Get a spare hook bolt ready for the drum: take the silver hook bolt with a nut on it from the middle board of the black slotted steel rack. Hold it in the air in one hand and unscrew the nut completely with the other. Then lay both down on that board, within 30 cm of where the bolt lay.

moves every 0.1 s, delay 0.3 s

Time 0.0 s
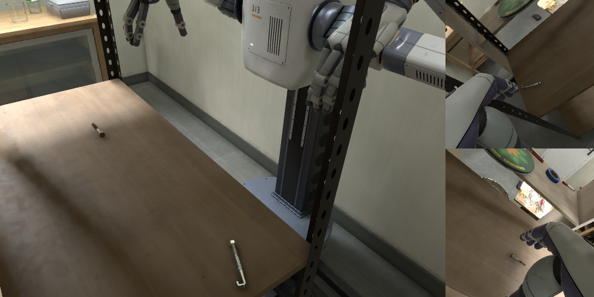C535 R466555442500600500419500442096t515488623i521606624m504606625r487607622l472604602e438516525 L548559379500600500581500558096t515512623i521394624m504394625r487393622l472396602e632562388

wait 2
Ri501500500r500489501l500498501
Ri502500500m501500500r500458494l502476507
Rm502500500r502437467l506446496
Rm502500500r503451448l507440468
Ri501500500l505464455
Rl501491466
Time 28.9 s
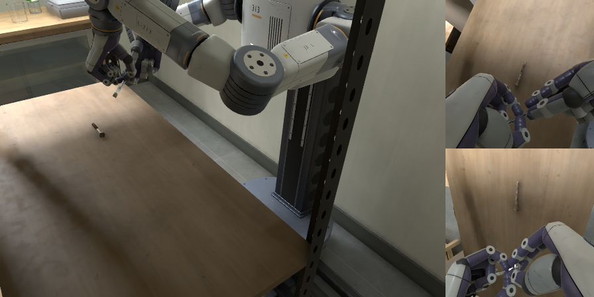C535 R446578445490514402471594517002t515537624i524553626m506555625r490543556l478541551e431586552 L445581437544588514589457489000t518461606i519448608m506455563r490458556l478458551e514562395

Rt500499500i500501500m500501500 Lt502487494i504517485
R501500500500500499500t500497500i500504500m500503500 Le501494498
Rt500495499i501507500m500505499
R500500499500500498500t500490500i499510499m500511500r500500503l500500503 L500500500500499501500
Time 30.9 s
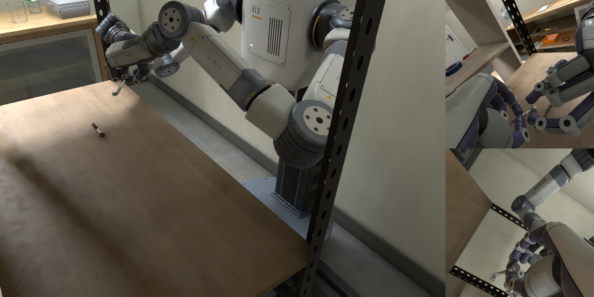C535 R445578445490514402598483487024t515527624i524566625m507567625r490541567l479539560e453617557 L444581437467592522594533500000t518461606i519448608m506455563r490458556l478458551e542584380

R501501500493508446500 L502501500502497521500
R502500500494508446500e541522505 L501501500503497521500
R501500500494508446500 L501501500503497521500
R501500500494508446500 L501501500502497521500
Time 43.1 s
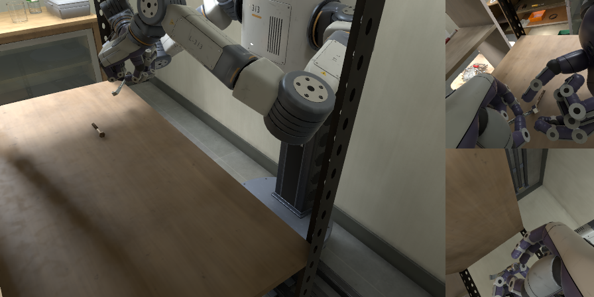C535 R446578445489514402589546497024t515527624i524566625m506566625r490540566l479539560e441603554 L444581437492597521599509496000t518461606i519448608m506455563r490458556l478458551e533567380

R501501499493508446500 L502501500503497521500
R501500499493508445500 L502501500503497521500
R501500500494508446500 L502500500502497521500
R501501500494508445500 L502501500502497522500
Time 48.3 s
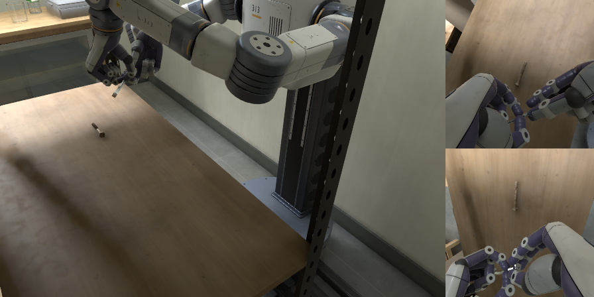C535 R446578445490514402471594517006t515535624i524555626m506557626r490543556l478542551e432587552 L445582437544589514590457489000t518461606i519448608m506455563r490458556l478458551e516554393

R500500500496506460500i499508500m500505500r500499503l500499503 L501499500502498516500
R500500500495507448500i499502500r500497504l501498504 L502499500502497520500
R500500500494508445500r500498505l501499504e512525504 L502500500503497521500
R500500500494508446500i500499500r500501503l501499503 L502499500503497521500e527513480
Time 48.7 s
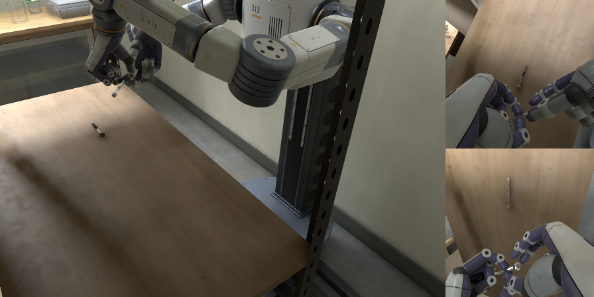C535 R446578445490514401489598515024t515528624i524567625m506568625r490543560l478541555e432588552 L445582437538591515593464490000t518461606i519448608m506455563r490458556l478458551e517555391

R500500500494508446500r500500502l500500502 L502499500503497521500
R500500500494507446500r500500502 L502499499502497521500
R500500500493507445500 L502500500502497521500
R500500499493508445500r500500501 L501500500503497521500
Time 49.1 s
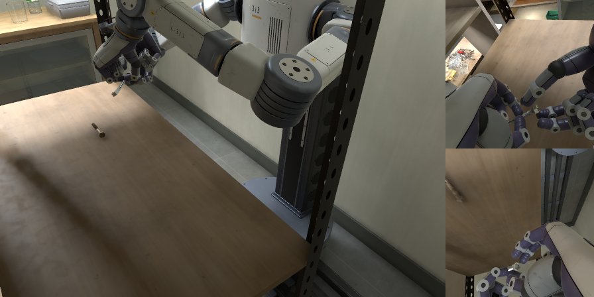C535 R446578445489515402566575504024t515528624i523567625m506567625r490541564l479539559e437599554 L445581437507598519600495493000t518461606i519448608m506455563r490458556l478458551e530562382

R499501500494508445500 L501501500503497522500
R500501500494508446500 L501500499503497522500
R500501500494508446500e539536502 L502501500502497521500
R501501499493508446500 L502501500503497521500
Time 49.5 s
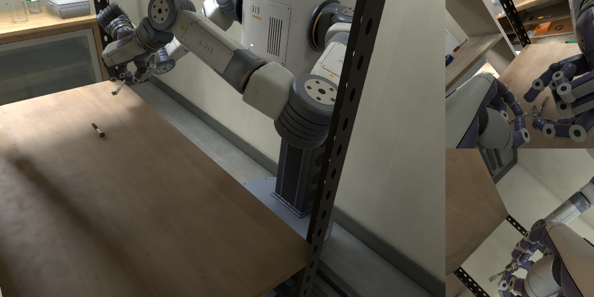C535 R446578445490515402599510491024t515528624i523567625m506567625r490541566l478539559e447612556 L444581437478595522597523498000t518461606i519448608m506455563r490458556l478458551e540570377

R501501499493508446500 L502501500503497521500
R501501500494508445500 L502501500503497522500
R501500500494508446500 L501501500502497521500
R501500500494509446500 L501501500502497521500
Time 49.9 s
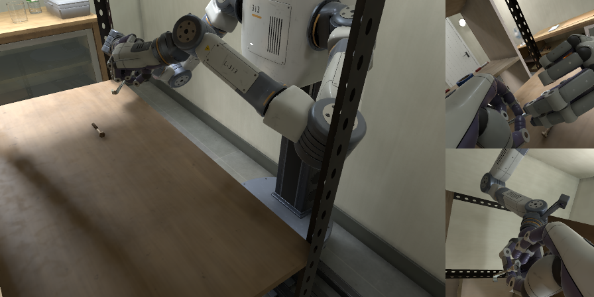C535 R446578445490514401579441484024t515528624i523567625m506567625r490541566l478539559e462625557 L444581437451584524587550503000t518461606i519448608m506455563r490458556l478458551e549581376

R501500500494509446500 L501501500502496521500
R501500500494508446500 L501501501503497522500
R501499500494507449500 L501501500503497521500
R501500500496505466500 L500502500501498514500
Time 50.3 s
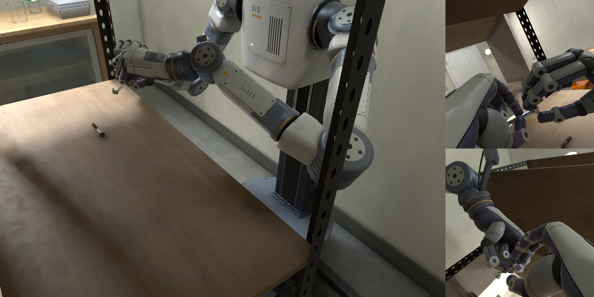C535 R446578445490515402517403484024t515528624i523567625m506567625r490541566l478539559e476632561 L443580437429566523569572507000t518461606i519448608m506455563r490458556l478458551e556596380

R501500500498503485500
hold
hold
hold
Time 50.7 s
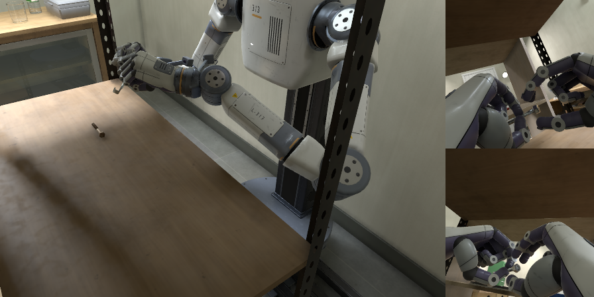C535 R446578445490514401468406490024t515528624i523567625m506567625r490541566l478539559e475630567 L443580437417551522554584510000t518461606i519448608m506455563r490458556l478458551e561610388

Rt500504500i500496500m500495500
R500500500500500501500
Rt500504500i500496500m500495500
R500500500500500502500t500503500i500496500m500495500 L500500500500500499500
Rt500503500i500496500m500495500
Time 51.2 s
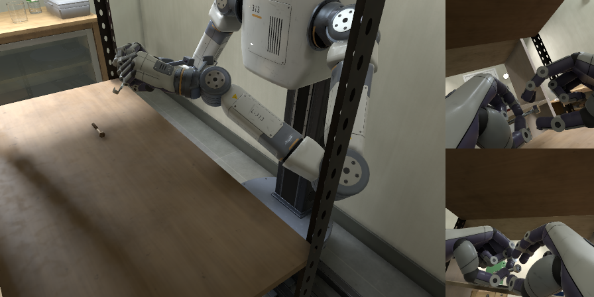C535 R446578445490514401468406490020t515530624i524564625m506564625r490541566l478539559e475630567 L443580437417551522554584511000t518461606i519448608m506455563r490458556l478458551e561610388

R499500500501500505500t500503500i500496500m500495500 L500499500500500498500
R500499500502497521500t500504500i500496500m500495500 L499499500499501492500
R500500500504494540500t500499500i500496500m500499500 L499499500498502485500
R499502500506493551500i500496500m500501500 L499499499498503480500
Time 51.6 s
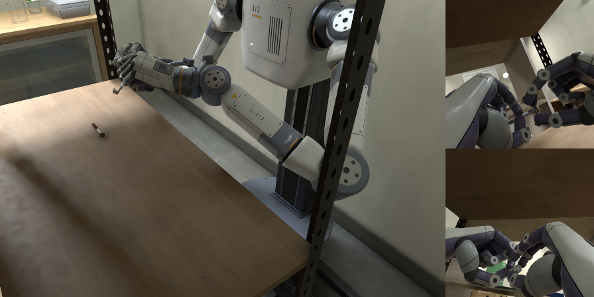C535 R446578445490514401470405490011t515533624i524560625m506559625r490541566l478539559e476631566 L443580437417551522554583511000t518461606i519448608m506455563r490458556l478458551e560609388

R499501500506492554500i500495500 L499499499498503478500
R499500500506492556500i500495500 L499499500498503478500
R499500501506492555500t500504499i500500499m500497499 L499499501497503478500
R500499501506492555500t500509498i499499499m500495498r500500498l501500498e455474495 L499499500497503478500
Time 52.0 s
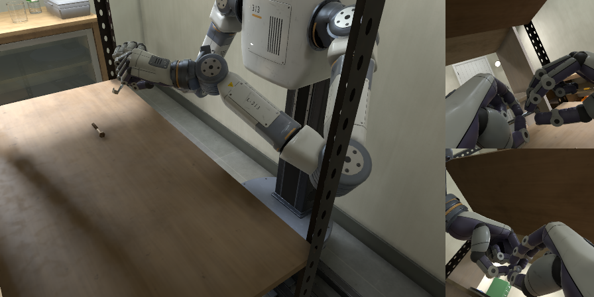C535 R446578445489514402522404484008t515533624i524555625m507557626r490541566l478539559e476633558 L443581437429567523570571508000t518461606i519448608m506455563r490458556l478458551e555594379

R500499500507492554500t501513496i499497498m499494497r500500497 L499499500498503478500e479459495
R500499500507492554500t500509498m499496498r500500497l501500497 L499500500498503478500
R500499501507492554500m499495498r500500497 L499500500498503479500
R500499501507492555500r500500497l501500498 L498500500498504479500
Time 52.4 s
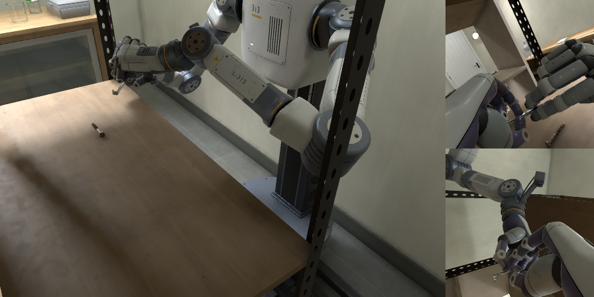C535 R446578445489513401583446484005t516535624i523553625m507556625r490541565l479539558e460624556 L443581437453585523588548503000t518461606i519448608m506455563r490458556l478458551e547578376

R500499501506492555500t500508497m500497499r500500497l500500498 L498500500498504479500
R500500500506492554500t500509497i498495498r500500497l500500498e472466495 L498500500497503478500
R500500500507492554500t500510497i498494498m500496499l500500498 L499500501497503478500
R501499501507492555500r500501497l500501498 L499500501497503478500
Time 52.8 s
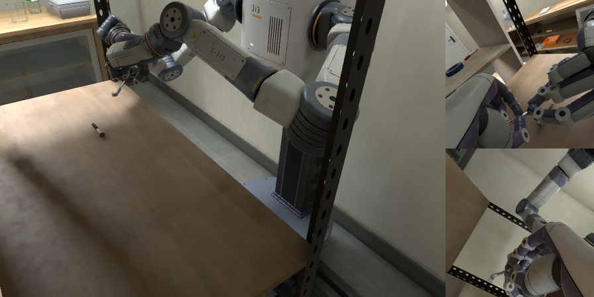C535 R446578445489514402598517492002t516536624i524553625m505554624r490540561l479539555e445610555 L444581437480595522598521498000t518461606i519448608m506455563r490458556l478458551e538567377

R500499501507492554500 L499500501498503479500
R500499500506492554500 L499500500497503479500
R500500500506492554500t500509497i499493497m500495497r500501499l500501499 L498500500497503479500
R500500500506493554500 L498501501497503479500
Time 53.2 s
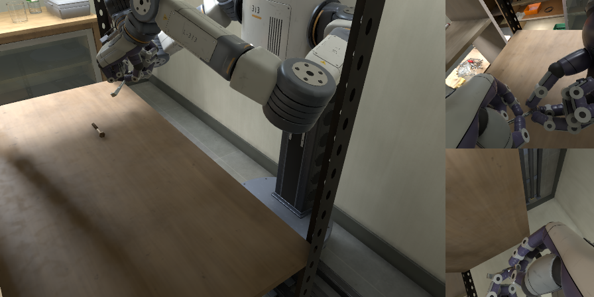C535 R446578445490514401561579505002t516537624i523553625m506554625r490541558l479540553e437597554 L445582437509598519599492493000t517461606i519448608m506455563r490458556l478458551e528559382

R500500500506493550500 L498501501498503480500
R500499500504496534500m500495498r499501499l500501499 L499500500499502487500
Rt501510497i498496499
hold
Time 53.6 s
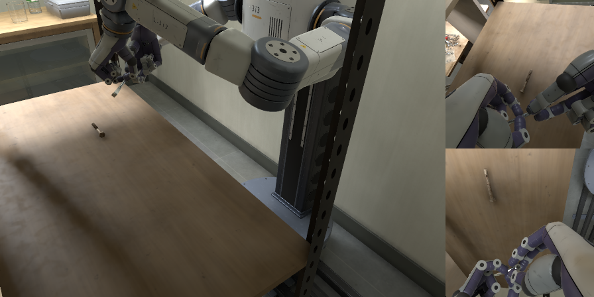C535 R446578445490514401492599515001t515537624i524552625m506554625r490542557l478541552e432589552 L445582437537592516593464490000t517461606i519448608m506455563r490458556l478458551e518553391

hold
hold
R500500500t500505499i500497499m500497499
R500500500500500499500t500499500i501500500m500499500
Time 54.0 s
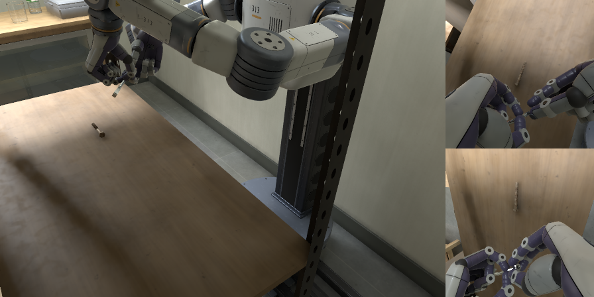C535 R446578445489514402470594517002t515537624i523553625m506554625r490542556l478542551e432588551 L445581437545588515589457489000t518461606i519448608m506455563r490458556l478458551e516553392

Rt500498500i500502500m500502500
R500500500500500499500t500496500i500504500m500504500
R500500500500500499500t500490500i500514501m500512500r500499502l500499501 L500501500500500501500
R500500500499500495500t500492500i500514500m500513500r501497503l501497503 L500500500500500502500
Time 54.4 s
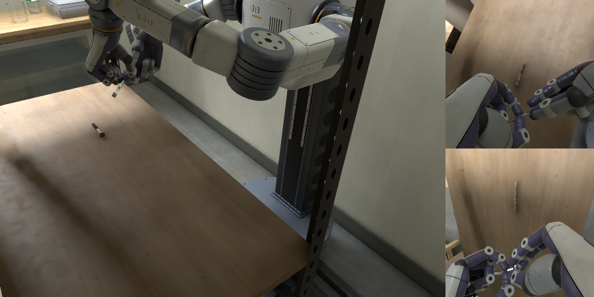C535 R446578445489514402471594517005t515535624i524553625m506555626r490542556l478542551e432588551 L445581437544588515590457489000t517461606i519448608m506455563r490458556l478458551e516553392

R500500500497503478500t500496500i499509500m500508500r500499506l501498506 L501500500500499509500
R500500500496506460500i500502499m500502500r500499504l500500504 L501499500501497516500
R500500500495507449500i500499500m501499500l500500503 L502499499502497520500
R500500499494507445500r500500502 L502499499503497521500
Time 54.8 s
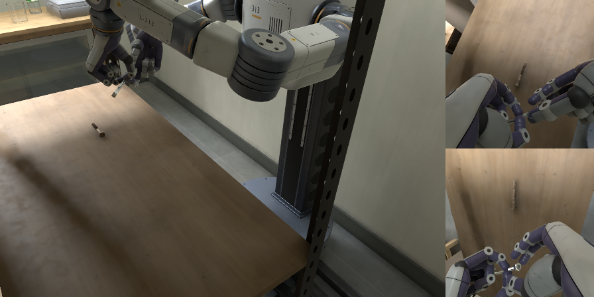C535 R446578445490514402482597516026t515527624i524567626m506568625r490540559l478540554e432589552 L445582437540590515591461489000t518461606i519448608m506455563r490458556l478458551e518553391

R500500500494508445500m500499500r500500502l500500502e515528504 L502499500503497521500
R500500500494508445500r500500502l501500502 L501500500503497521500
R500500500494508446500r500500502 L501499500503497521500e528515483
R500500499493508446500r500500502 L502501500503497521500
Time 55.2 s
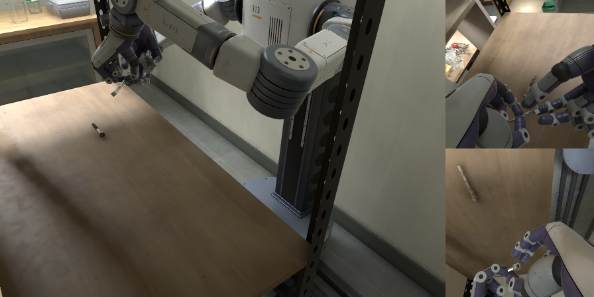C535 R446578445490515402543590509025t515527624i524567626m507567625r490540563l478540557e435594553 L445582437517597518598484492000t518461606i519448608m506455563r490458556l478458551e525557385

R500501500493508445500r500500502l500499501 L502501500502497521500
R500501500493508446500 L502501500502497521500
R500501500494508446500 L501500499502497522500
R500500500494508446500 L501500500503497522500
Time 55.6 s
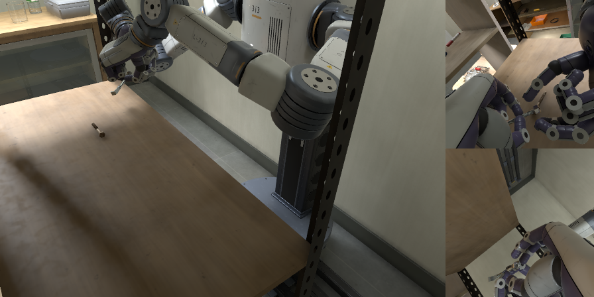C535 R446578445490515402593538496025t515527624i524566626m506566625r490540565l479540559e442606554 L444581437489597521599513496000t518461606i519448608m506455563r490458556l478458551e535563378

R500500499494508446500e542536500 L502500500503497521500
R501501499493508446500 L502501500503497521500
R501501499493508445500 L502501500502497521500
R501501500493508445500 L502501500502497522500
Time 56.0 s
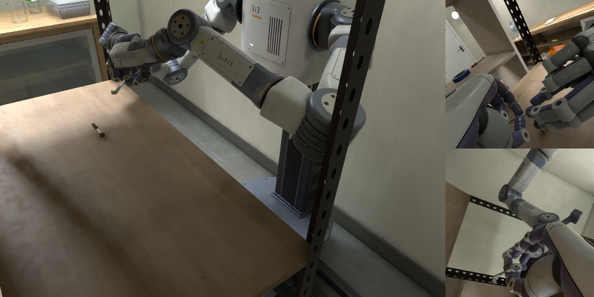C535 R446578445490515402589457484025t515527624i524566626m506566625r490540566l478539560e458622556 L444581437457588523590543501000t518461606i519448608m506455563r490458556l478458551e547575375

R501500500494508446500 L501501500502497522500
R501500500494508447500 L501501500503497521500
R501499500494508448500 L500501500503497520500
R501499500494508450500 L500501500502497520500
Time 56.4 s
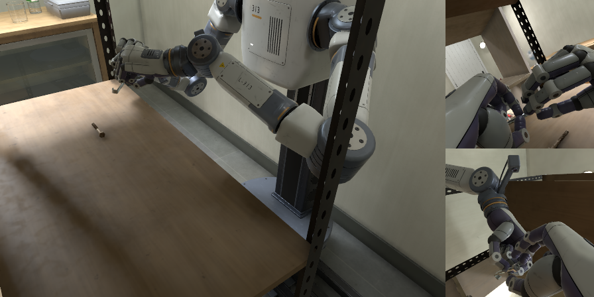C535 R446578445490514402534407483025t515527624i524566626m506566625r490540566l478539560e475632558 L443580437433571523574567506000t518461606i519448608m506455563r490458556l478458551e555590377

R501500501496506466500 L500502500501497514500
R501501501498503484500
hold
hold
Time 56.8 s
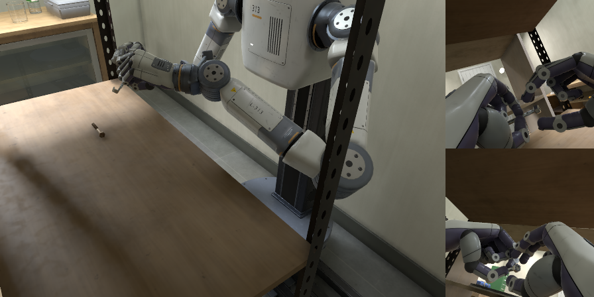C535 R446578445490514401471405489025t515527624i524566626m506566625r490540566l478539560e475630567 L443580437417552522555583510000t518461606i519448608m506455563r490458556l478458551e560607386

R500499499
L500500500
hold
Rt500505500i500494500m500495500
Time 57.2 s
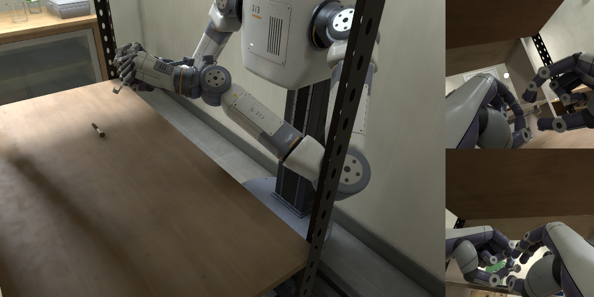C535 R446578445490514401468406490025t515527624i524566626m506566625r490540566l478539560e475630567 L443580437417551522554584511000t518461606i519448608m506455563r490458556l478458551e560608387

hold
R500500500500500501500t500505500i500494500m500495500
Rt500504500i500494500m500495500
R500500500500500501500t500504500i500494500m500495500
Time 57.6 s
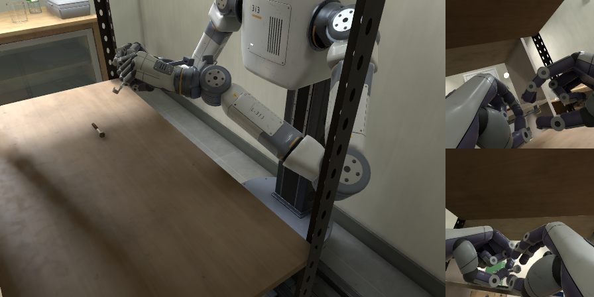C535 R446578445490514401468406490019t515529624i524563626m506564625r490540566l478539560e474630567 L443580437417551522554584511000t518461606i519448608m506455563r490458556l478458551e560608387

R500500500500500501500t500504500i500493500m500495500
R500500500501499509500t500499500i500494500m500495500 L500500500500501497500
R500500500503496526500t500501499m500499499 L499499500499502490500
R500500500505494543500t500506498i499497498m500498498r500500499e513512473 L499498500498503483500
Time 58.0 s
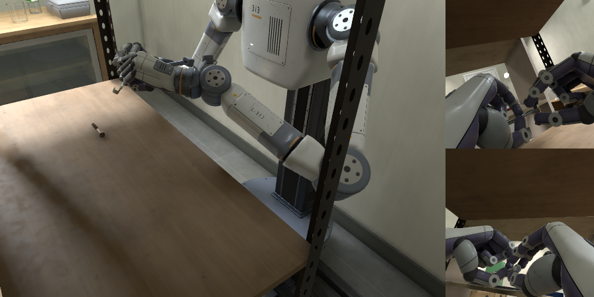C535 R446578445490514401469405490007t515534625i524555626m506557626r490540566l478539560e475630567 L443580437417551522554584511000t518461606i519448608m506455563r490458556l478458551e560608387

R500501500506493551500t501510497i499497498r500500497l501500497 L499499500498503479500
R500500501506492554500t501510498m500497499 L499500500498503478500
R500500501506491555500i499497498m500496498r500500497 L499499500497503478500
R500499501506491556500t500510497i498496498m500495498r500500497l501501497 L499499499497503478500
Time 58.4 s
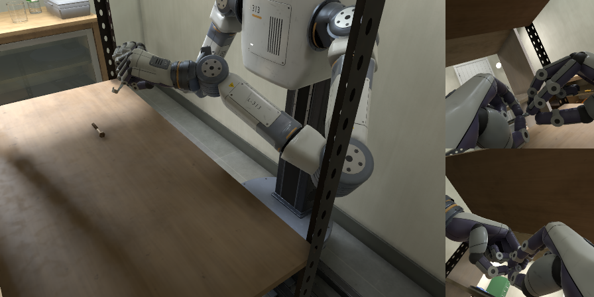C535 R446578445489514402517403484004t515535624i524551625m506556625r490540565l479539559e478634559 L443580437428566523569572508000t518461606i519448608m506455563r490458556l478458551e556595379

R500499500506492554500e456473494 L499499500497503479500
R500499500507492555500r500500497l500501498 L498500500498503478500
R500499501507492555500r500501497l500500498 L498500500498503478500
R499500501507492554500t500507498i500497499m500497499l500500498 L498500500498503478500e478466503
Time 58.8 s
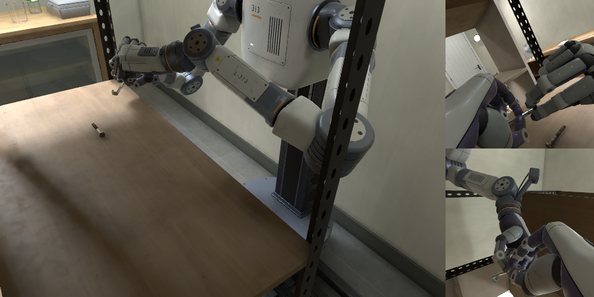C535 R446578445489513401579441483003t515536624i523552625m506556625r490540561l479540555e463626556 L444581437451584523586550503000t518461606i519448608m506455563r490458556l478458551e549578375

R500500501506492554500m500496498r500501498l500501498 L499500500497503479500
R501499501506492555500 L499500500497503479500
R501499501507492554500r500501499e472466495 L499500500498503479500
R500499500507492554500t500509497i499496498r500501499l500501499 L498500500498503478500
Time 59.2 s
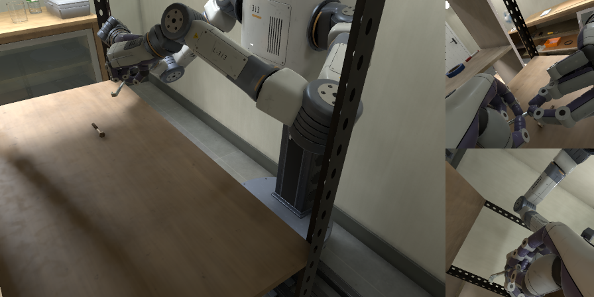C535 R446578445489514402599502489003t515536624i524552625m506556625r490541558l479540553e451616555 L444581437474594522596527499000t517461606i519448608m506455563r490458556l478458551e543569375

R500499500507492554500t500510497i498495498m499495498 L498500500498503478500
R500499501506492554500r499501499 L498500500497503479500
R501499501506492554500m499494497 L498500501497503479500
R501500501506492555500i499494498r500501499 L499501501497503479500
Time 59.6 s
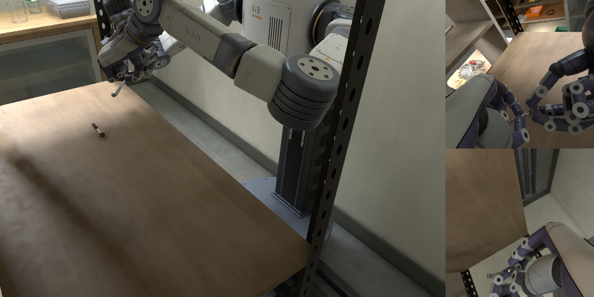C535 R446578445490514401572569502002t515537624i524552625m507556625r490542557l478541551e440603554 L445581437503598520600498494000t517461606i519448608m506455563r490458556l478458551e534559379

R500500500507493555500t501509497 L498501500498503479500
R500500500506494548500 L499501500498503481500
R501499500503496529500 L499500500498502488500
R501500501501498511500
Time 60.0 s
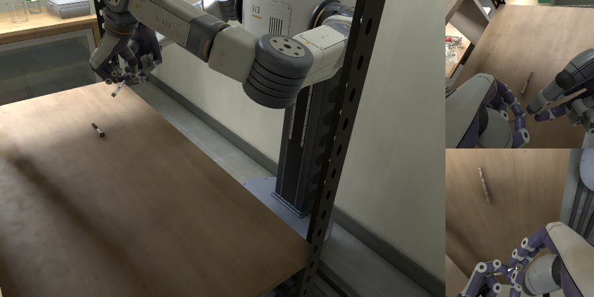C535 R446578445490514401497599514001t515538624i524552625m505556625r490543556l478542551e433590552 L445582437535592516594466490000t517461606i519448608m506455563r490458556l478458551e521552388

Rt501508497i498496498
Rt500506499i499497499m501496499
Rt500505499m500496499
Rt500503499i500498499m500498499
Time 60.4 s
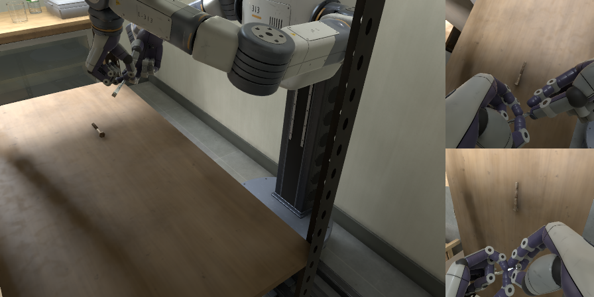C535 R446578446490514401470594516001t515537624i524551625m505555625r490543556l478542551e432588551 L445581437545588514589456489000t517461606i519448608m506455563r490458556l478458551e517550392

R500500500500500499500t500500499i500500499m499500500
Rt500498499i500503500m500502499
R500500500500500499500t500496500i500505500m500504499 L500500500500500501500
R500500500500500499500t500490500i501512500m500510499r500498502l500499501
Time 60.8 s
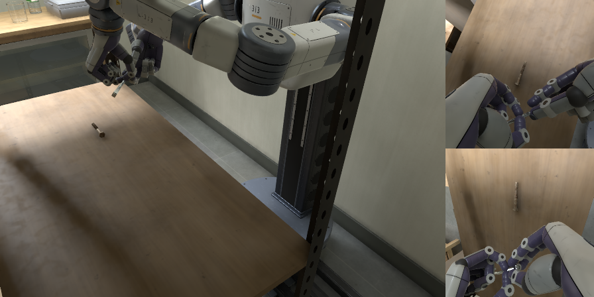C535 R446578446490514402471594517003t515536624i524552625m505556625r490543556l478542551e432588551 L445581437545588514589457489000t517461606i519448608m506455563r490458556l478458551e517550392

R500500500500501498500t500493500i500513500m500511500r500498506l501498505 L500500500
R500500500498503484500i499509501m501506501r500500505l500499504 L500500500501499506500
R500500500496505465500t500499501i499503501m501501501r500499503l500499503 L501500500502498514500
R500501500495507451500r500500502l500500502 L502499499503497519500
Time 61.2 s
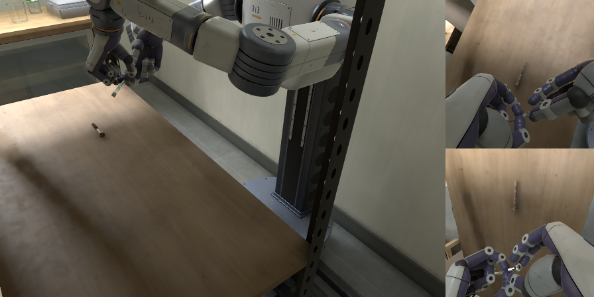C535 R446578445490514402472595517022t515528624i525563625m505566624r490541558l478540553e432588551 L445581437544589514590457489000t517461606i519448608m506455563r490458556l478458551e517551392

R501500499494507446500m500499500 L502499499503497521500
R500500499494507445500r500500502l500500502 L501499500502497521500
R499500500494508445500r500500502 L501500500502497521500
R499500501494508446500r500500502l500500502e520532504 L502499500503497521500e528514483
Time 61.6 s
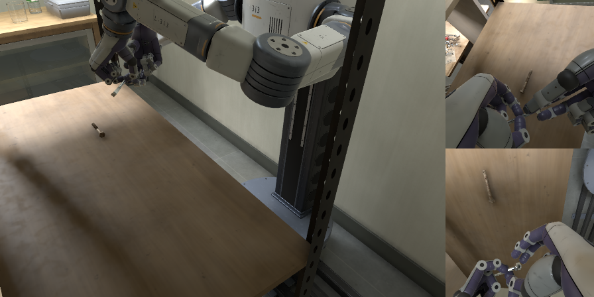C535 R446578446489515402519597512025t514527625i524566626m506567625r490541562l478540556e434592552 L445582437527595517596475491000t517461606i519448608m506455563r490458556l478458551e523553387

R500500500494508446500r500500502 L502500499503497522500
R501500499493507446500l501500501 L502500500502497522500
R500501499493508446500l501499501 L502501500502497521500
R500501500494508446500 L501500500503497521500
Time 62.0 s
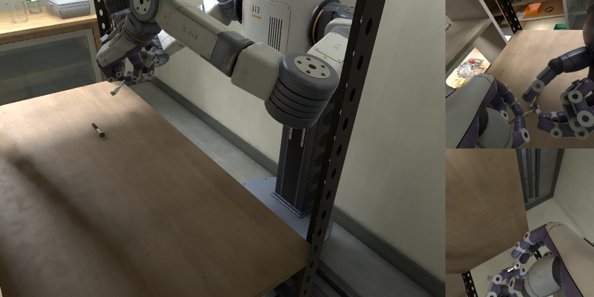C535 R446578446490515402586551499025t515527625i524566626m506567625r490541565l478540559e442605554 L444581437494598521600507495000t517461606i519448608m506455563r490458556l478458551e536560378

R500501500494508446500 L501501500503497521500
R501500500494508446500 L502501500503497521500
R501501500493508446500e545535501 L502501500502497521500
R501500500493508446500 L502500500502497521500
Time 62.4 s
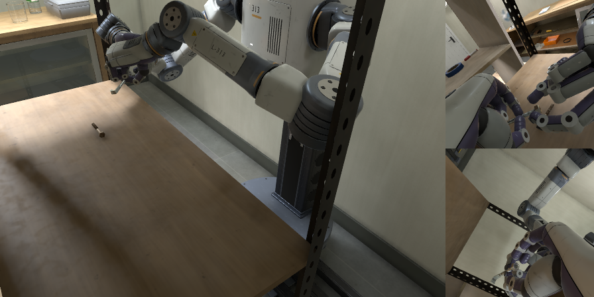C535 R446578446490515402599488488025t515527625i524566626m506567625r490541566l479539560e450615555 L444581437469592522595532499000t517461606i519448608m506455563r490458556l478458551e543567375

R501501500494508446500 L502500500502497521500
R501500500494508445500 L501501500503497522500
R501500500494509445500 L501502500503497522500
R501500499494509448500 L501502500502497521500
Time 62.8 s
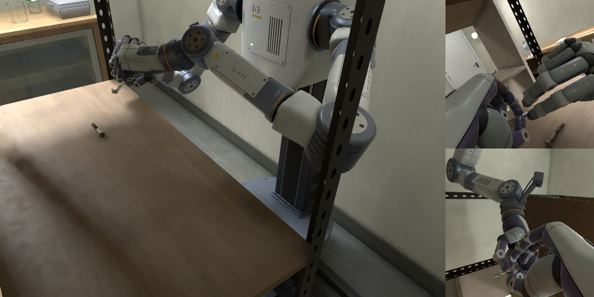C535 R446578446490514402564425483025t515527625i524566626m506567625r490541566l479539560e466628556 L444581437444580523582557504000t517461606i519448608m506455563r490458556l478458551e551578375

R501500499494508452500 L500501500502497519500
R501499500495506461500 L500501500502497516500
R501500501497504477500
L500501500500499504500
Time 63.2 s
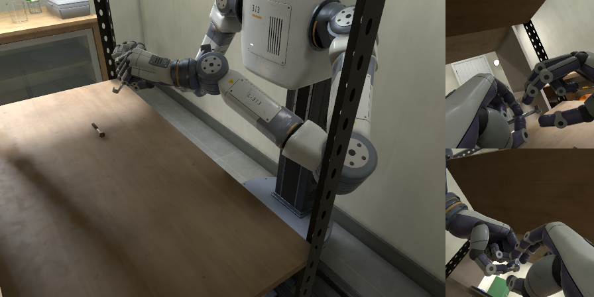C535 R446578445490515402496401486025t515527625i524566626m506567625r490541566l479539560e478633561 L443580437423560523563577509000t517461606i519448608m506455563r490458556l478458551e558596379

hold
R500500499500500500500
hold
Rt500505500i500495500m500496500
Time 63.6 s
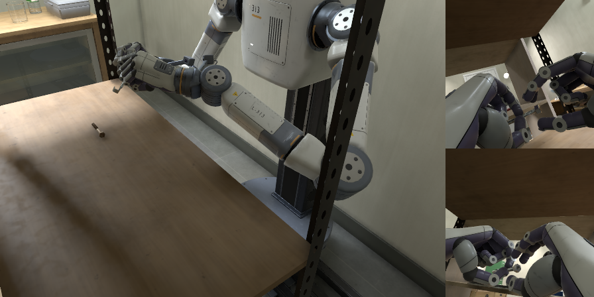C535 R446578446490514402468406490025t515527625i524566626m506567625r490541566l479539560e474630568 L443580437416550522553584511000t518461606i519448608m506455563r490458556l478458551e561607386

R500500500500500501500t500506500i500494500m500495500
Rt500506500i500493500m500495500
R500500500500500501500t500506500i500493500m500495500
R500500500500500501500t500506500i500493500m500495500 L499500500500500499500
Rt500502500i500493500m500495500
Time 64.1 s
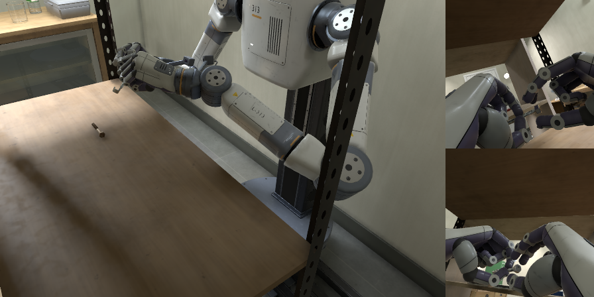C535 R446578445490514402468406490017t515531625i524562626m506563625r490541566l479539560e474630567 L443580437416550522553584511000t518461606i519448608m506455563r490458556l478458551e561607386

R500499500500499503500t500500499i500494499m500494500 L500500500
R500499500502497516500t501506498i499497499m500498499 L500500500499501494500
R500499500504495532500t501512497i499498498m500498498r500500498l500501498e516513479 L499499500499502487500
R499501500505494545500t501515496i499498499m500498498r500500497l501500497 L499498500498503482500
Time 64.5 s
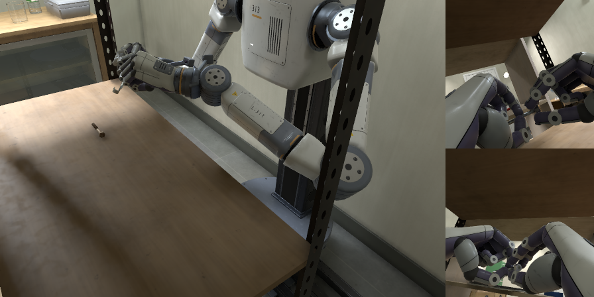C535 R446578445489514402469405490006t515535625i524553626m506557626r490541566l479539560e475630567 L443580437417551522554583511000t518461606i519448608m506455563r490458556l478458551e560606385

R500501500505493551500t501514496i499496498m500496498l501500497 L499499500498503480500
R500500500506492554500t501512496i499495498m500494497r500500497l501500497 L499500500497503479500
R500499500506492554500 L499500500497503478500e483449486
R499499501506491555500t501510497m499495498r499500497l500500498 L499499500497503478500
